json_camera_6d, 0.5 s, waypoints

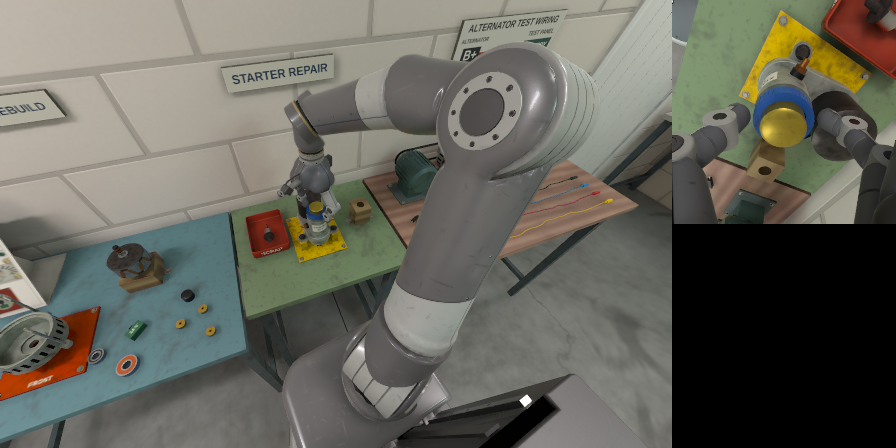R -58 -45 754, 0 64 77, -74 -52 43, 65, tips 0 -45 175, 30 119 162, 0 43 178, -30 124 157. Camera 721, 0 -64 -76
{"arm": {"position": [-0.058, -0.045, 0.754], "rotation": [-0.671, 0.566, -0.478, -0.741, -0.515, 0.430], "gripper": 0.065, "thumb": [0.000, -0.045, 0.175], "index": [0.030, 0.119, 0.162], "middle": [0.000, 0.043, 0.178], "ring": [-0.030, 0.124, 0.157]}}

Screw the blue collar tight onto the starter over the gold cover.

{"arm": {"position": [-0.058, -0.046, 0.754], "rotation": [0.339, 0.721, -0.604, -0.941, 0.258, -0.220], "gripper": 0.066, "thumb": [0.000, -0.045, 0.175], "index": [0.030, 0.124, 0.157], "middle": [0.000, 0.043, 0.178], "ring": [-0.030, 0.124, 0.158]}}
